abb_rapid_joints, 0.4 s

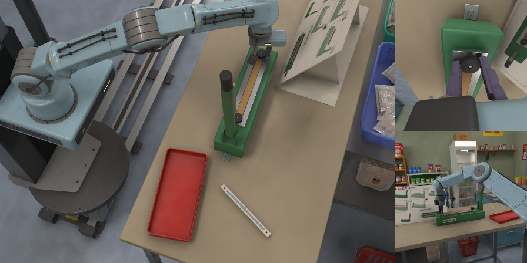R joints -13 55 33 57 -54 89 -91, 647 304 90, 0 0 -100, 96 30 0, 27. Torso joints 457. Base. Camera 823 -599 1329, -18 42 -89, 94 34 -3
MoveAbsJ [-13.3,54.9,33.3,57.4,-53.7,88.7,-91.3], vmax, fine, tool0;
g_MoveTo 26.7;
Set_torso [456.6];
Set_base [0.0,0.0,0.0];

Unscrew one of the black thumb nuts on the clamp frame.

MoveAbsJ [-12.0,55.3,35.7,57.3,-56.1,89.5,-102.5], vmax, fine, tool0;
g_MoveTo 21.1;
Set_base [0.0,0.1,0.0];
